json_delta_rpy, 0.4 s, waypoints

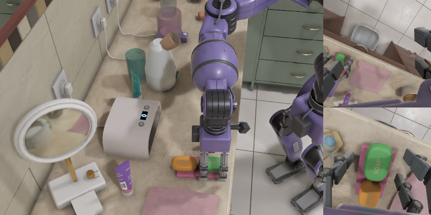R 669 131 37, 0 1 -100, 52 86 0, 89. L 572 340 259, 0 0 -100, 0 100 0, 128. Camera 1062 655 972, -29 -62 -73, -89 46 -4

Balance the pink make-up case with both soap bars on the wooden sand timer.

{"right": {"position": {"x": 16.5, "y": -10.4, "z": -0.9}, "rotation": {"roll": 0.0, "pitch": -0.1, "yaw": 0.0}}, "left": {"position": {"x": 0.1, "y": 0.0, "z": -0.1}}}
